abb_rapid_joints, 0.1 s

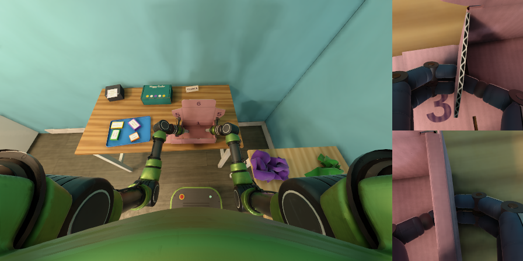R joints -4 0 93 38 -67 77, 568 -136 6, 48 -6 -88, -3 -100 5, 3, tips 0 -17 126, 12 3 130, -12 4 130. L joints -3 3 88 46 -75 63, 571 107 7, 49 -11 -86, -23 -97 -1, 0, tips 0 7 125, 12 -8 128, -12 -9 127. Torso joints 640. Base. Head 0 61. Camera 93 1 848, 49 0 -87, 0 -100 0
T_ROB_R: MoveAbsJ [-4.0,-0.1,92.6,38.4,-66.7,77.2], vmax, fine, tool0;
T_ROB_R: g_MoveTo 3.4;
T_ROB_R: Set_thumb [0.0,-17.2,125.6];
T_ROB_R: Set_index [11.5,3.2,130.1];
T_ROB_R: Set_middle [-11.5,3.5,129.8];
T_ROB_L: MoveAbsJ [-3.1,2.9,88.5,45.9,-75.4,63.1], vmax, fine, tool0;
T_ROB_L: g_MoveTo 0.0;
T_ROB_L: Set_thumb [0.0,7.1,125.3];
T_ROB_L: Set_index [11.5,-8.1,128.4];
T_ROB_L: Set_middle [-11.5,-8.7,126.9];
Set_torso [639.8];
Set_base [0.0,0.0,0.0];
Set_head [0.0,60.8];

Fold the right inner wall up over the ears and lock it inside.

T_ROB_R: MoveAbsJ [-4.1,-3.1,91.2,41.7,-57.9,69.1], vmax, fine, tool0;
T_ROB_R: g_MoveTo 0.0;
T_ROB_R: Set_thumb [0.0,-7.4,120.5];
T_ROB_R: Set_index [11.5,-7.2,123.1];
T_ROB_R: Set_middle [-11.5,-8.0,122.9];
T_ROB_L: MoveAbsJ [-3.1,3.1,87.2,46.4,-74.8,62.6], vmax, fine, tool0;
T_ROB_L: Set_thumb [0.0,2.5,122.8];
T_ROB_L: Set_index [11.5,-3.4,126.5];
T_ROB_L: Set_middle [-11.5,-4.9,126.9];
Set_torso [638.2];
Set_base [0.0,0.1,0.0];
Set_head [-0.1,60.8];
